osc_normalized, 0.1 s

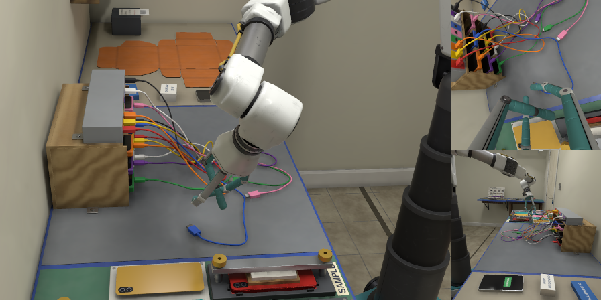R 633 -55 964, 11 -57 -82, -16 80 -58, 46, tips 0 53 154, 16 8 200, -15 9 200. Base. Camera 1068 762 1596, -44 -74 -50, -87 48 5

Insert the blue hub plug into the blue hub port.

[-0.001, -0.001, -0.074, 0.000, 0.000, 0.000, 0.47, 0.000, 0.000, 0.000, 0.000, 0.000, 0.000, 0.000, 0.000, 0.000, 0.000, 0.000, 0.000]
